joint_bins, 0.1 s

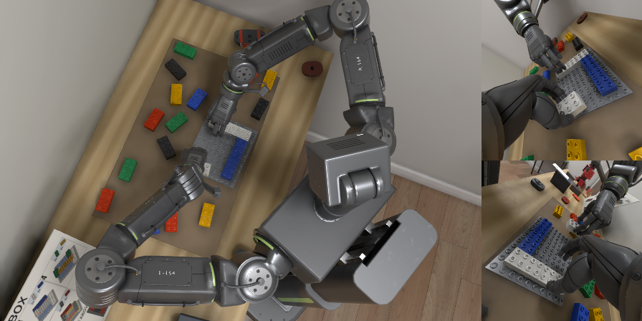R joints 106 43 -124 114 128 -39 -60, 400 -81 68, -1 0 -100, -25 97 0, 51, tips 13 7 104, 20 71 105, 6 71 105, -8 34 55, -18 33 50. L joints 108 47 -124 139 52 -39 49, 364 63 79, 1 0 -100, -51 86 0, 27, tips 13 -19 104, 20 -58 105, 5 -59 105, -9 -36 47, -18 -35 42. Torso joints 657. Base. Camera 137 322 1346, 12 -27 -96, -73 -67 10

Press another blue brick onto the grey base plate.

131 129 124 130 120 137 147 161 128 128 128 128 128 128 128 128 128 128 128 128 128 128 128 127 122 128 125 130 133 121 38 128 128 128 128 128 128 128 128 128 128 128 128 128 128 128 128 128 128 128
